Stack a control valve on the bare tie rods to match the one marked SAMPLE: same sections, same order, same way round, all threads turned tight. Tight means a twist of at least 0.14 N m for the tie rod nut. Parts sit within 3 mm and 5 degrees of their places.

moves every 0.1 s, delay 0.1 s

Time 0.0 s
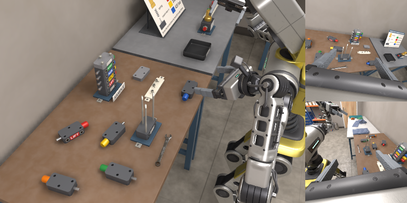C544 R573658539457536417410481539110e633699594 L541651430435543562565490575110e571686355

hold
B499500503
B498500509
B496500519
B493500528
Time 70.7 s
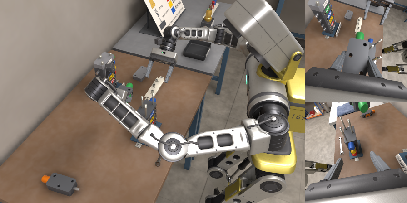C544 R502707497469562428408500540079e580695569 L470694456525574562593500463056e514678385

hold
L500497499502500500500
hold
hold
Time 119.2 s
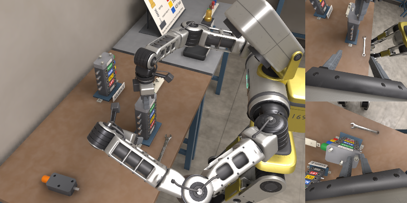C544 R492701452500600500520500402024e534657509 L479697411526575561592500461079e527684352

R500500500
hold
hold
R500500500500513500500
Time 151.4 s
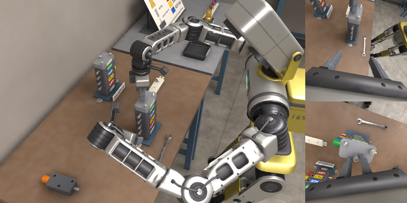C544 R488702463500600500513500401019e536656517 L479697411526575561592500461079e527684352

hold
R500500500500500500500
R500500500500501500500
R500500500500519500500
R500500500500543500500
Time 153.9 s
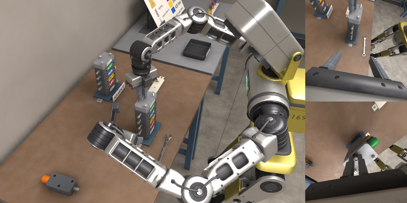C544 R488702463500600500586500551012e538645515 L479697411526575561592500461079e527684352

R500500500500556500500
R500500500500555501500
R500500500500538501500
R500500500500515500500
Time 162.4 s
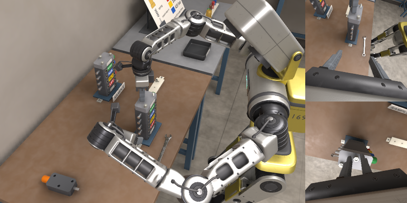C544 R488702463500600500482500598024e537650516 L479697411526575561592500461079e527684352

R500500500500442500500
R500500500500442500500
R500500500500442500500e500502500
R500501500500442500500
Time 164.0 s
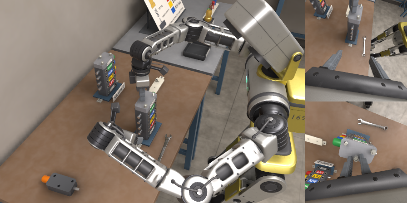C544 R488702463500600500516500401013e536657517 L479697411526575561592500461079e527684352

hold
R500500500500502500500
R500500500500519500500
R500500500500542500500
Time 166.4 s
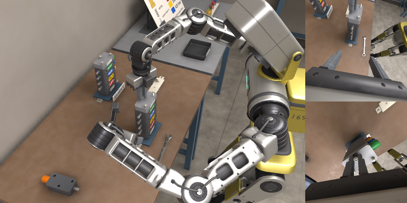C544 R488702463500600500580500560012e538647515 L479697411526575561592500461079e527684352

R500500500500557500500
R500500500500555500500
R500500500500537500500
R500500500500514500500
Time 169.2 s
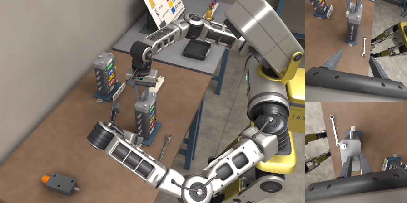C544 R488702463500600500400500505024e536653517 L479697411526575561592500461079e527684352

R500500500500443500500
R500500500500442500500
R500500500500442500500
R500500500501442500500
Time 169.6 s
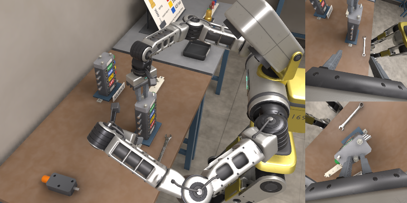C544 R488702463500600500433500426024e536655517 L479697411526575561592500461079e527684352

R500500500500446500500
R500500500500456500500
R500500500500467500500
R500500500500478500500
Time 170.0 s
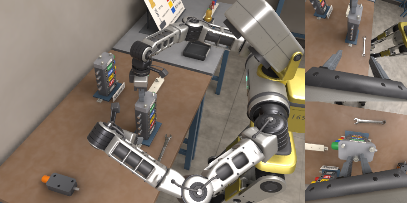C544 R488702463500600500501500400024e536657517 L479697411526575561592500461079e527684352

R500500500500488500476
R500500500500495500500
hold
hold
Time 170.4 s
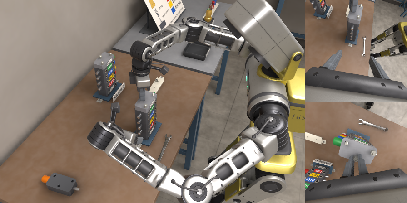C544 R488702463500600500518500402012e536657517 L479697411526575561592500461079e527684352

R500500500500509500500
R500500500500531500500
R500500500500550500500
R500500500500556500500e501494499
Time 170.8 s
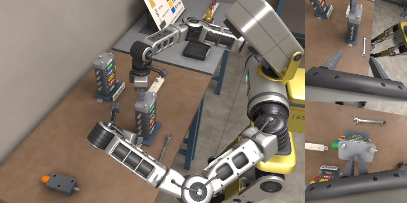C544 R488702463500600500486500401012e536657517 L479697411526575561592500461079e527684352

R500500500500556500500
R500500500500557500500
R500500500500557500500
R500500500500557500500
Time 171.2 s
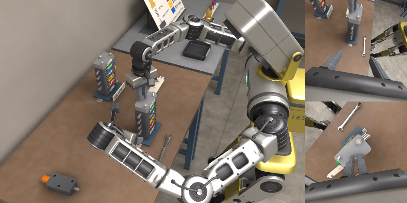C544 R488702463500600500415500447012e536655517 L479697411526575561592500461079e527684352

R500500500499557500500
R500500500499557500500
R500500500500557500500
R500500500500556500500
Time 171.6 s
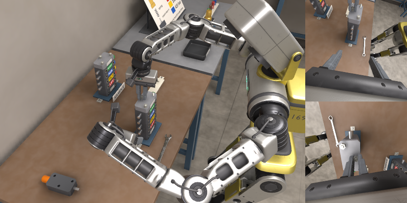C544 R488702463500600500405500531012e536653517 L479697411526575561592500461079e527684352

R500500500500556500500e502492499
R500500500500557500500
R500500500500557500500
R500500500500557500500
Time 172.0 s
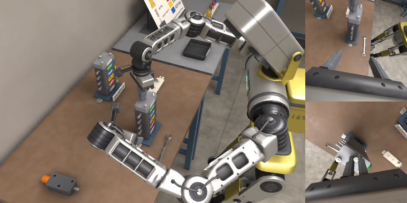C544 R488702463500600500463500593012e537651516 L479697411526575561592500461079e527684352

R500500500500557500500
R500500500500557500500
R500500500500557500500
R500500500500557500500
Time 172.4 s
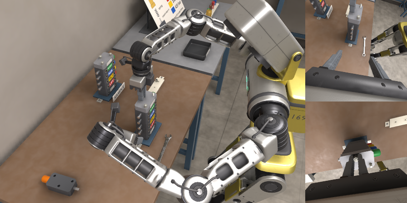C544 R488703463500600500547500588012e538648516 L479697411526575561592500461079e527684352

R500500500500556500500
R500500500500556500500
R500500500500557500500
R500500500500557500500
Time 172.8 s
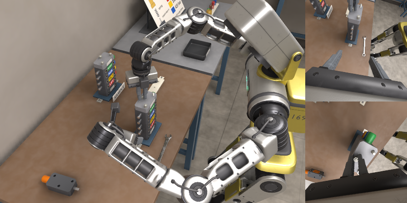C544 R488703463500600500598500521012e538646515 L479697411526575561592500461079e527684352

R500500500500548500500e503491497
R500500500500526501500
hold
hold
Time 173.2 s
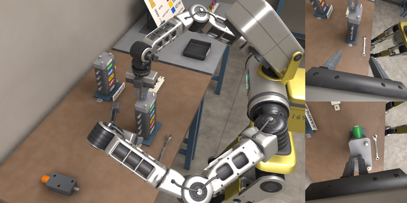C544 R488703463500600500594500466012e539643514 L479697411526575561592500461079e527684352

R500500500500500500512
hold
hold
hold
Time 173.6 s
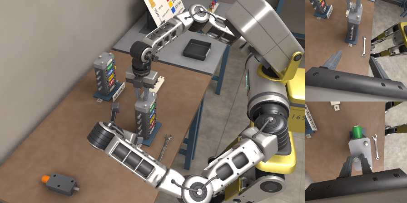C544 R488703463500600500594500466024e539643514 L479697411526575561592500461079e527684352

R500500500500498500500
R500500500500479500500
R500500500500457500500
R500500500500445500500
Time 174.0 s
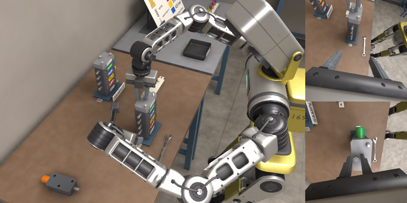C544 R488703463500600500599500488024e539643514 L480697411526575561592500461079e527684352

R500500500500442500500
R500501500500442500500
R500500500500443500500
R500500500501443500500
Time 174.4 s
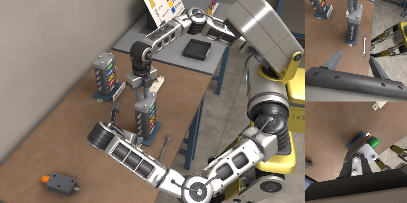C544 R488703463500600500573500569024e538647516 L479697411526575561592500461079e527684352

R500500500500442500500
R500500500500442500500
R500500500500442500500
R500500499500442500500
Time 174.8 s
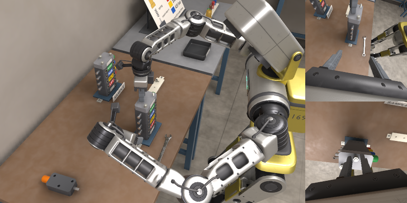C544 R488702463500600500493500600024e537650516 L479697411526575561592500461079e527684352

R500501500500442500500
R500500500500442500500
R499500500500442501500
R500500500500442500500
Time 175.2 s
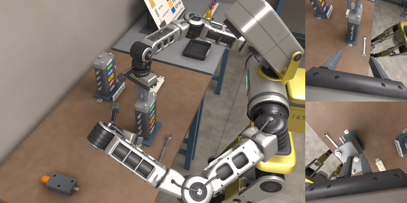C544 R488703463500600500418500557024e536653517 L479697411526575561592500461079e527684352

R500500500500443500500
R500500500500443500500e500500500
R500500500500442500500
R500500500500442500500
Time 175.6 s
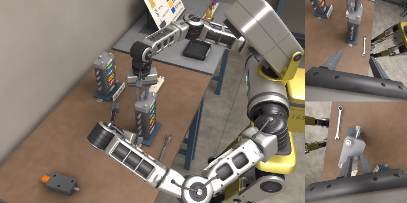C544 R488703463500600500404500472024e536654517 L479697411526575561592500461079e527684352

R500500500500442500500
R500500500501442500500
R500500500501443500500
R500500500500450500500
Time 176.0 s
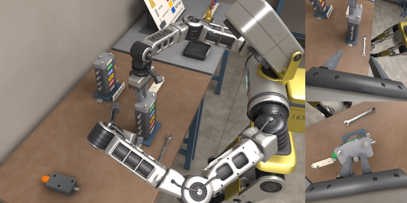C544 R488703463500600500461500408024e536656517 L479697411526575561592500461079e527684352

R500500500500460500500
R500500500500473500500
R500500500500484500476
R500500500500492500500
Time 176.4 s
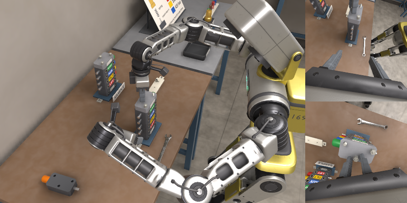C544 R488703463500600500513500401021e536657517 L479697411526575561592500461079e527684352

hold
hold
R500500500500502500500
R500500500500520500500
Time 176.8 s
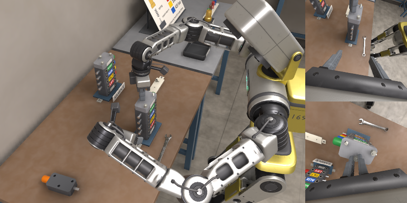C544 R488703463500600500517500402012e536657517 L479697411526575561592500461079e527684352

R500500500500543500500
R500500500500555500500
R500500500500558500500
R500500500500558500500
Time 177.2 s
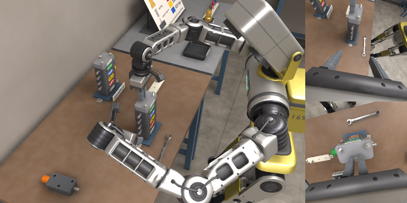C544 R488703463500600500454500411012e536656517 L479697411526575561592500461079e527684352

R500500500500558500500
R500500499499558500500e501494500
R500500499499558500500
R500500500500558500500
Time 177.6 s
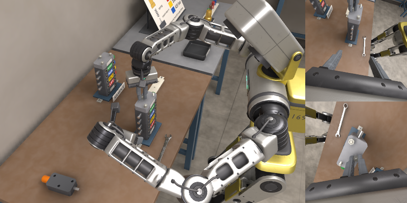C544 R488703463500600500402500480012e536654517 L479697411526575561592500461079e527684352

R500500500500558500500
R500500500500558500500
R500500500500558500500
R500500500500558500500
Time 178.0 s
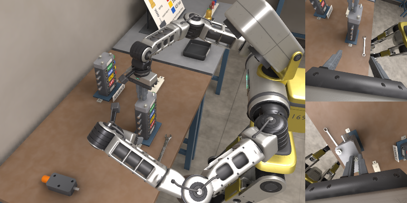C544 R488703463500600500423500564012e536653517 L480697411526575561592500461079e527684352

R500500500500558500500
R500500500500558500500
R500500500500558500500e503491499
R500500500500557500500
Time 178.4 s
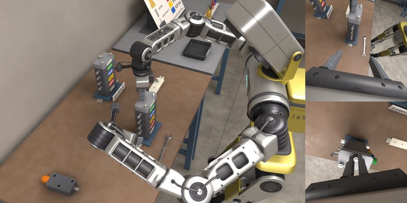C544 R488703463500600500501500600012e537651516 L479697411526575561592500461079e527684352

R500500500500558500500
R500500500500558500500
R500500500500557500500
R500500500500547500500
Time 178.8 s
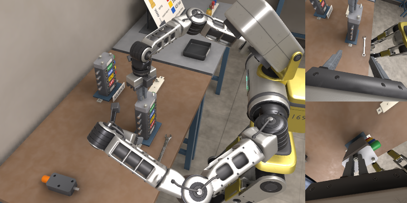C544 R488703463500600500578500562012e538647516 L479697411526575561592500461079e527684352

R500500500500534500500
R500500500500527500500
R500500500500525500500
R500500500500525500500
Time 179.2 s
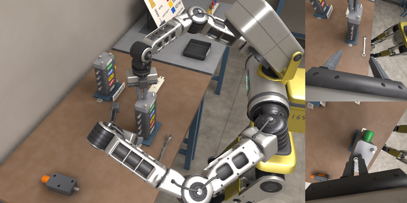C544 R488703463500600500599500515012e538645515 L479697411526575561592500461079e527684352

R500500500500526500500
R500500500500526500500
R500500500500525500500
R500500500500518500500
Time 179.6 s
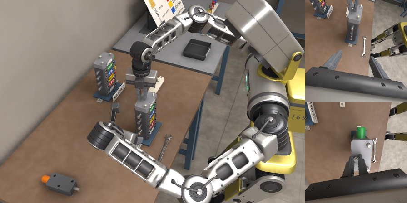C544 R488703463500600500597500477012e539644515 L479697411526575561592500461079e527684352

hold
hold
R500500500500501500512
hold
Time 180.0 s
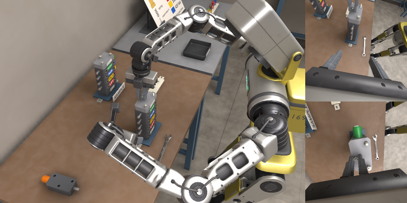C544 R488703463500600500594500467013e539644514 L479697411526575561592500461079e527684352

hold
hold
hold
R500491500
R500481501500498500517
